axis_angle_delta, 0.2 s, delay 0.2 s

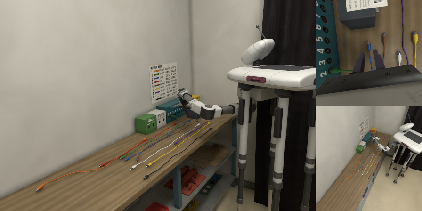R 645 254 86, 24 -35 -90, -83 -56 0, 26. Base. Camera -928 1254 668, 88 -40 -26, -43 -90 -7

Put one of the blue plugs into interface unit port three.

position: -0.1 0.0 -1.3; rotation: -0.01 0.03 -1.00 1.3
base: 0.0 0.0 0.0
